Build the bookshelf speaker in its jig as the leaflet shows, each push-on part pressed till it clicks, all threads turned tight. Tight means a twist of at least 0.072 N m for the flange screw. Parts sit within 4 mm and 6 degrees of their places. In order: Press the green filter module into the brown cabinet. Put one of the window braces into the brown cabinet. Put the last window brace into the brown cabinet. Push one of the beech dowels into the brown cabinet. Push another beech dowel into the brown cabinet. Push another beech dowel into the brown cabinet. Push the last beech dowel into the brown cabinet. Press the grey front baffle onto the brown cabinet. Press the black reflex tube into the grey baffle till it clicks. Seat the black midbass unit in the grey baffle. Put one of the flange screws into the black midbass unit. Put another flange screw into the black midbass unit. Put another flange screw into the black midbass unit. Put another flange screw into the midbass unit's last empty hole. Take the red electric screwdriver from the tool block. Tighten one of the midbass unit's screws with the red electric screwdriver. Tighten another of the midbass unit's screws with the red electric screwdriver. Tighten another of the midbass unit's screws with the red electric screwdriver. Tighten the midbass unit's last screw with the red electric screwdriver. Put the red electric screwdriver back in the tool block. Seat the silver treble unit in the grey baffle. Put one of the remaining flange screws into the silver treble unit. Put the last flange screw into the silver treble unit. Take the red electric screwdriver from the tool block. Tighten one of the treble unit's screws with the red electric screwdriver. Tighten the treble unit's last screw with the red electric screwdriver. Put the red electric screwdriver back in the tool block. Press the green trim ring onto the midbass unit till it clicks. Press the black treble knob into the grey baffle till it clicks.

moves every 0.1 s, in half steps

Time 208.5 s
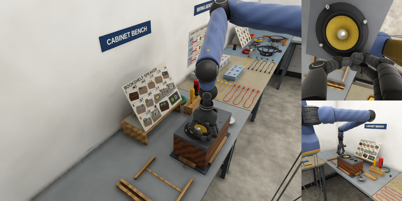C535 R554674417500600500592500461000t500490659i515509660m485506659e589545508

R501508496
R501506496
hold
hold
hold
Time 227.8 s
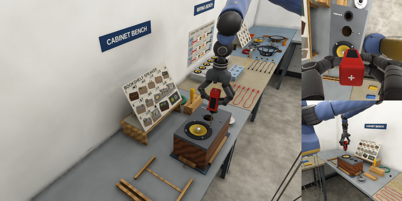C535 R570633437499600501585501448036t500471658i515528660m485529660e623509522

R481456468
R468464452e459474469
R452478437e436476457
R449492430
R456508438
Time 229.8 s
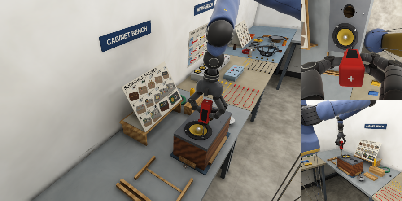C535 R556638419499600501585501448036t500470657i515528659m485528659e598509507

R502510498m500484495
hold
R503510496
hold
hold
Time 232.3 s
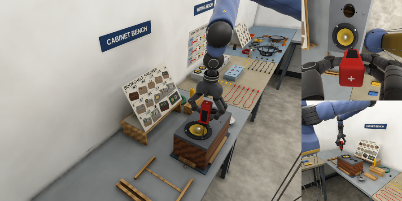C535 R556639419499600501585501448036t500471657i515528659m485529659e598510507

hold
hold
hold
hold
hold
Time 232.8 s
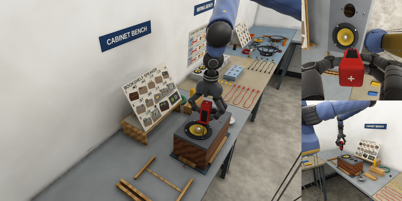C535 R556639419499600501586501449036t500470657i515528659m485529659e598510507

hold
R503508496
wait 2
R503502496
R502496498
R502494498500498500500
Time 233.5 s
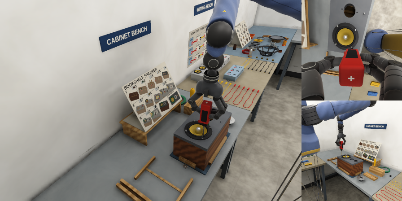C535 R556639419499600501586501449036t500470658i515528659m485529660e598510507

R503494496502494500500
R503492496502494500500
R501488496500496500500
R501482496
R501478496
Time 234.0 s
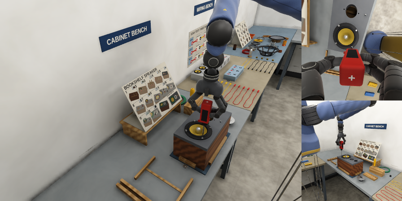C535 R556638419499600501589501454036t500471658i515529660m485529660e599509507

hold
hold
hold
R500496498
hold
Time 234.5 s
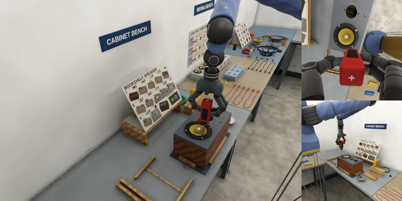C535 R556636419499600501588501453036t500471658i515529660m485529660e599508507

hold
R503496496
R505496497
hold
hold
R501496496500498500500
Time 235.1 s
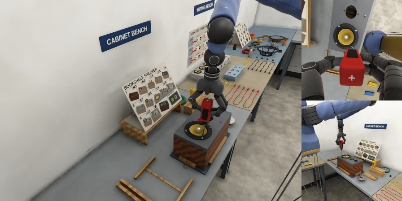C535 R556636419499600501588501453036t500471658i515529660m485529660e599508508

hold
R498486498
R496468501
R484458509e522474504
R465458525m500483492
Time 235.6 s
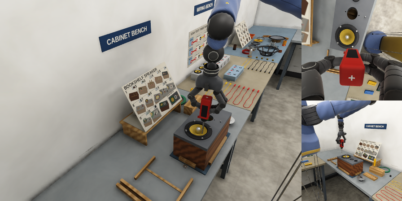C535 R554631420499600501589501454036t500471658i515529660m485529660e601505508

R449470538
R437484548
R437500546e505510507
R449514536e496514501
R468526521e493518503
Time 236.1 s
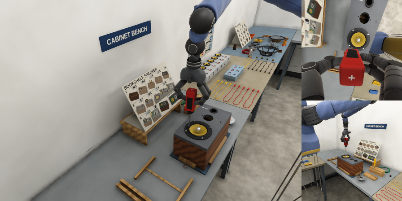C535 R539630432500600500589500454036t500471658i515529660m485529660e604505509

R486532508
R498526500
hold
R501500496
R501496496
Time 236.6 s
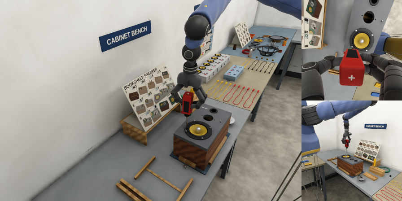C535 R537635433499600500589501454036t500471658i515529660m485529660e602508510

hold
R501502496
R503514496
R503518496
R503514494
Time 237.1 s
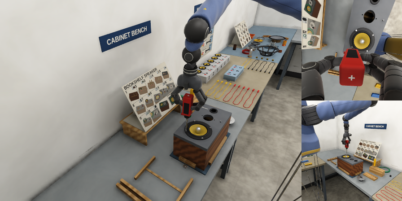C535 R537638433499600500589501454036t500471658i515528660m485528660e601510510

R503508494
hold
hold
R500508498
hold
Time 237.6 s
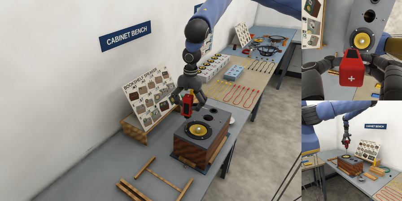C535 R537638433499600501589501454036t500470657i515528659m485528659e601511510

hold
hold
hold
hold
hold
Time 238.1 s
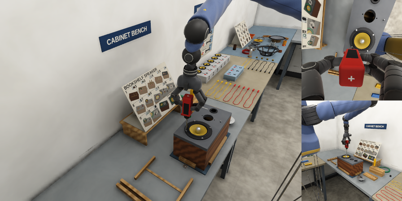C535 R537638433499600501589501454036t500470657i515528659m485528659e601511510

hold
R503506496
hold
R503506496
hold
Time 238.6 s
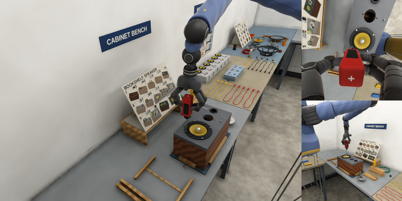C535 R537639433499600501589501454036t500470657i515528659m485528659e601511510

R503506496
hold
hold
R503506496
hold
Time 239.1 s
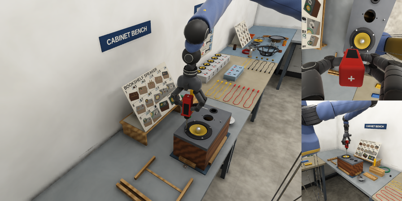C535 R537639433499600501589501454036t500470657i515528659m485528659e601511510

hold
hold
R503506496
hold
hold
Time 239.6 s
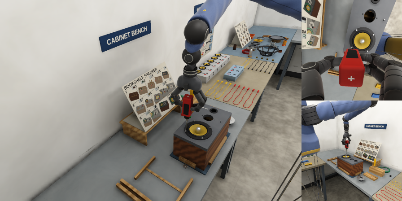C535 R537639433499600501589501454036t500470657i515528659m485528659e601511510

hold
hold
hold
hold
hold
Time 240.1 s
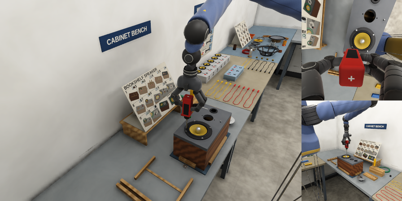C535 R537639433499600501589501454036t500470657i515528659m485528659e601511510

hold
R503506496
hold
hold
hold
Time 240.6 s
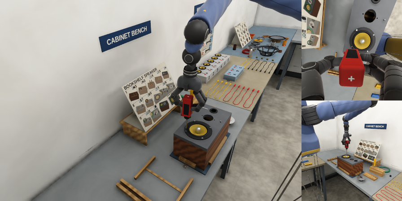C535 R537639433499600501589501455036t500470657i515528659m485529659e601511510

hold
hold
hold
hold
hold
R503500496
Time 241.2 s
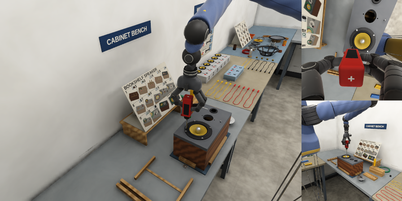C535 R537639433499600501590501456036t500470657i515528659m485529659e601511510

R503496496
R503494496500500500500
R503492496500494500500
R503490496500494500500
R503486496500496500500
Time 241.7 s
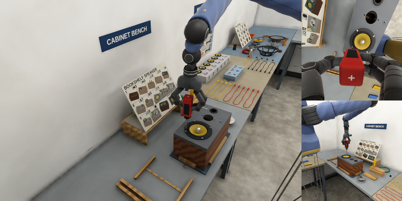C535 R538639433499600501591501460036t500470658i515528660m485529660e601511510

R501480496
R501478496
hold
hold
R500496498
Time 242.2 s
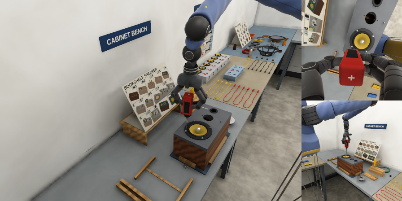C535 R538636433499600500592501460036t500470658i515528660m485529660e602509510

hold
R503492496
R506478499
R509462508e522476504
R522458524
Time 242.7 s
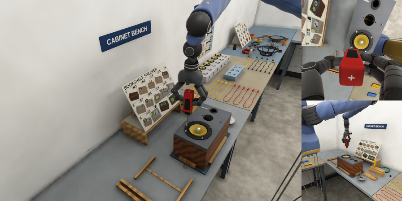C535 R539631435499600501592501460036t500470658i515528660m485529660e604506510

R536462541
R547476557
R552490566
R547510557e565516537
R532522540500500498500e542520527
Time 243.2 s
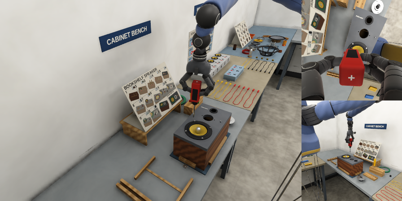C535 R551630450499600500592501460036t500470658i515528660m485529660e622506520

R515530517e517524517
R508532503e504524511
R503520496e501516506
Re505510507
hold
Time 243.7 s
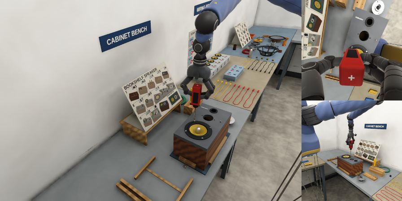C535 R552636452500600500592500460036t500470658i515528660m485529660e623510522

hold
R502500498
R502508498
R503514496
R503518496
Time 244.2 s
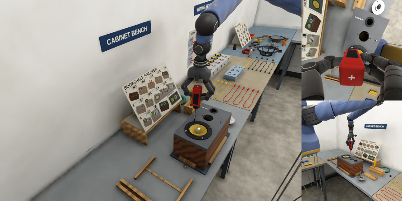C535 R552638452500600500592500460036t500471658i515528660m485529659e623512523

R501512496t500519492i500483492m500484493
hold
R502508498
hold
hold
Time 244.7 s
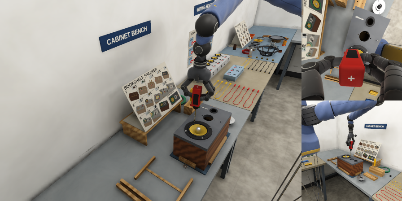C535 R552638452499600500592501460036t500470657i515528659m485528659e623512523

hold
hold
hold
R503508496
hold
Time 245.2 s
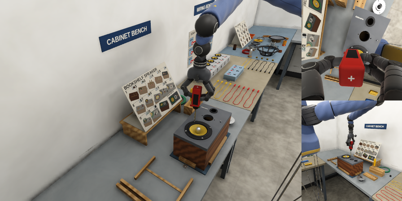C535 R552638452499600500592501460036t500470657i515528659m485528659e623513523

hold
hold
hold
hold
hold
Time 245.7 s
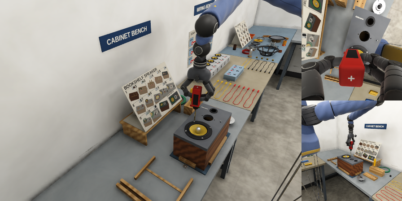C535 R552639452499600500592501460036t500470657i515528659m485528659e623513523

hold
hold
hold
hold
R503506496
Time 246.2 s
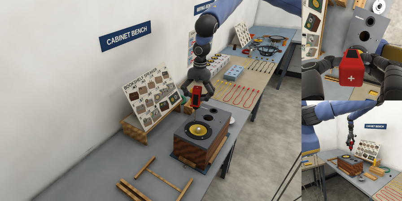C535 R552639452499600500592501460036t500470657i515528659m485528659e623513523

hold
hold
R504506499e504504503
Re504504503
hold
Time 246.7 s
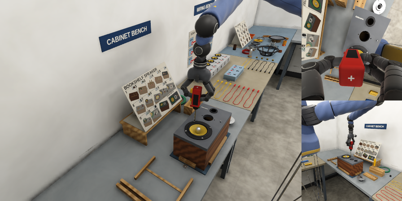C535 R552639452499600500592501460036t500470657i515528659m485528659e623512523

R503506496
hold
hold
hold
hold
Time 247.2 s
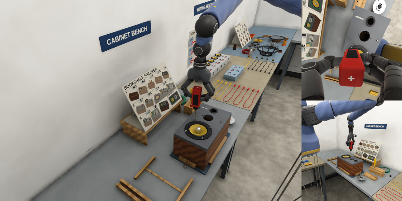C535 R552639452499600500592501460036t500470657i515528659m485528659e623512523

hold
hold
R502506498
hold
hold
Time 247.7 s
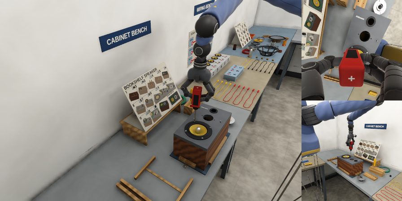C535 R552639452499600500592501462036t500470657i515528659m485529659e623512523

hold
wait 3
R502500498
R504496499500502500500
R502494498500498500500
R503494496500494500500
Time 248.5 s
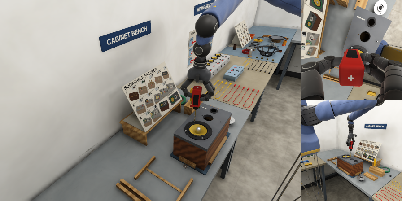C535 R552639452499600500593501463036t500470658i515528659m485529659e623512523

R503490496500494498500
R503488496500496498500
R501482496
R503478496
hold
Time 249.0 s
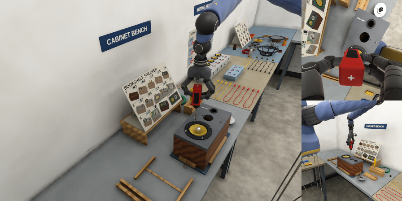C535 R552636452500600500594500466036t500471658i515528660m485529659e624511523

R501492496
hold
hold
hold
hold
R502474500
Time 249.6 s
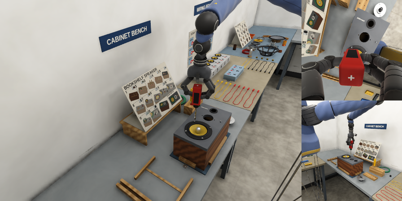C535 R552636452500600500594500466036t500471658i515528660m485529659e624511523

R505454509e528478505
R509450528500502500500e547478512
R516464549500504500500e559492520
R521484577500506500500e572510529
R525502593500508500500e578520532
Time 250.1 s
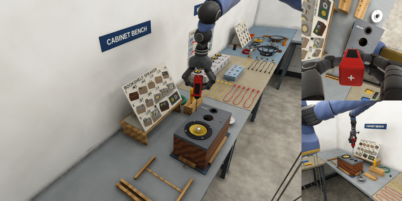C535 R555628463499600500593500464036t500471658i515528660m485529659e636507526

R524514599502508500500
R524518595502508500500
R524522595502508500500
R524522595502508500500e565530521
R524522595502508500500e558526516
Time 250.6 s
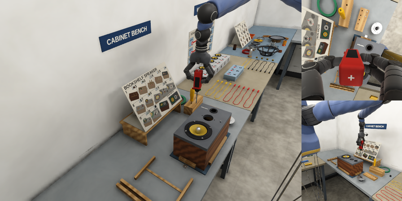C535 R561634490499600499590500457036t500471658i515528660m485529659e655515533

R526522596502508500500e555528513
R526524596502508498500e551528513
R524522595502508500500e547526510
R524522595504510501500
R526522596504510501500
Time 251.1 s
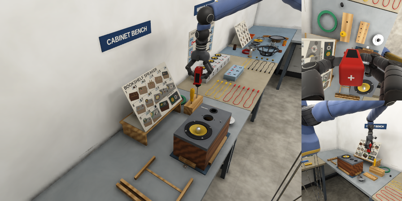C535 R568641517500600500587500450036t500471658i515528660m485529659e669522537

R526522596502508500500
R524524595502508500500e530520505
R525530593502508500500
R523536589504508501500
R521550577504506501500
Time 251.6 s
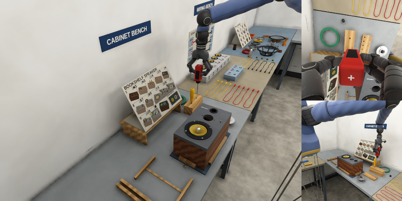C535 R574650543500600500583500444036t500471658i515528660m485529659e677528538

R514558559502504500500
R508556534502504500500
R502546513e495536505
R500524498e499528504
Re500514502
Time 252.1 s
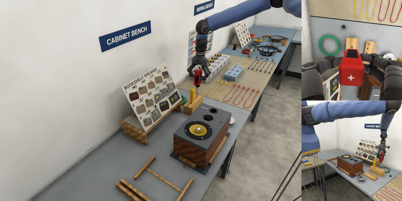C535 R576664552500600500581500442036t500471658i515528660m485529659e676536539

R501494494
Rt500519491m500484494
hold
hold
hold
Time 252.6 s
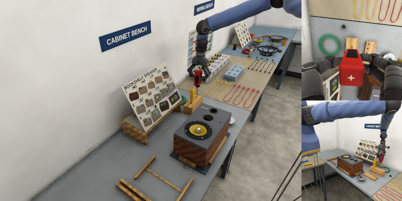C535 R576664552500600501581501442036t500471658i515528660m485529660e677536539

R498494498
hold
hold
hold
R503504496
R503516496500500502500e504526503
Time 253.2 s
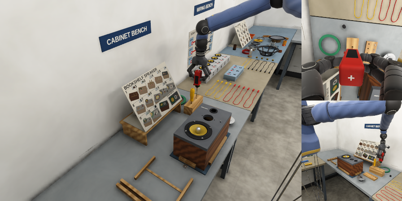C535 R576665552500600501581501442036t500471658i515528660m485529660e676536539

R503526496e506538503
R503534496
R501546496
R499556496
R501552496
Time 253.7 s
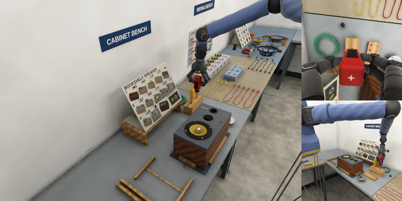C535 R576677552499600500581501442036t500471658i515528660m485529660e675544540

R502532498
R503512496
hold
hold
hold
